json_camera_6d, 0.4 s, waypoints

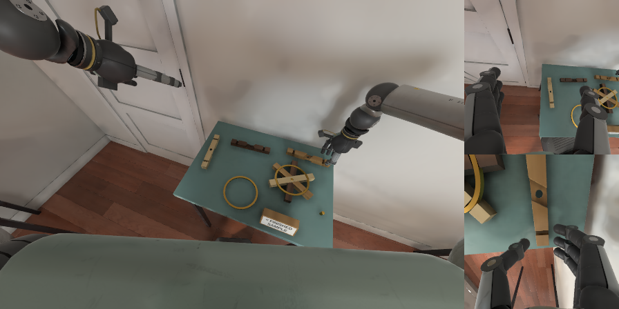R 433 13 696, 0 58 82, 39 -75 53, 40, tips 0 -29 145, 23 28 147, 0 28 147, -23 28 147. L -220 -211 429, 30 -16 94, 93 28 -25, 126, tips 0 76 145, 23 -74 147, 0 -74 147, -23 -74 147. Base. Camera 637, 0 -57 -82
{"right": {"position": [0.433, 0.013, 0.696], "rotation": [-0.921, -0.316, 0.227, 0.389, -0.754, 0.529], "gripper": 0.040, "thumb": [0.000, -0.029, 0.145], "index": [0.023, 0.028, 0.147], "middle": [0.000, 0.028, 0.147], "ring": [-0.023, 0.028, 0.147]}, "left": {"position": [-0.220, -0.211, 0.429], "rotation": [0.226, -0.945, -0.237, 0.927, 0.283, -0.246], "gripper": 0.126, "thumb": [0.000, 0.076, 0.145], "index": [0.023, -0.074, 0.147], "middle": [0.000, -0.074, 0.147], "ring": [-0.023, -0.074, 0.147]}, "base": [0.000, 0.000, 0.000]}

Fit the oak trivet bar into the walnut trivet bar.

{"right": {"position": [0.429, 0.026, 0.721], "rotation": [-0.921, -0.317, 0.227, 0.389, -0.754, 0.529], "gripper": 0.040, "thumb": [0.000, -0.029, 0.145], "index": [0.023, 0.027, 0.147], "middle": [0.000, 0.027, 0.147], "ring": [-0.023, 0.027, 0.147]}, "left": {"position": [-0.220, -0.211, 0.429], "rotation": [0.226, -0.945, -0.236, 0.927, 0.283, -0.246], "gripper": 0.126, "thumb": [0.000, 0.076, 0.145], "index": [0.023, -0.074, 0.147], "middle": [0.000, -0.074, 0.147], "ring": [-0.023, -0.074, 0.147]}, "base": [0.000, 0.000, 0.000]}
